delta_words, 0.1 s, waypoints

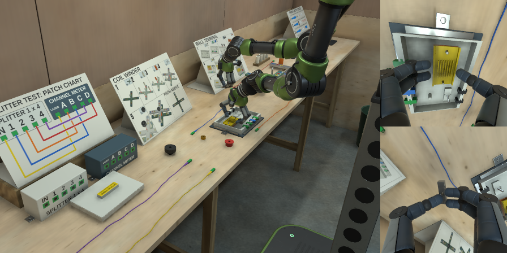R 188 692 1720, 1 100 0, 50 0 -87, 3, tips 0 -10 129, 12 10 131, -12 10 131. L 205 751 1469, -14 99 8, -82 -16 54, 43, tips 0 31 130, 12 -30 131, -12 -30 131. Base. Camera 785, 1 47 88, 100 -2 0

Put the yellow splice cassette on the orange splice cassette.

R right 1 near 2 tipaway 0 close 3t500504497i500498499m500497499 L up 33 near 3 open 8t500504502i500496502m500496502 B500500500
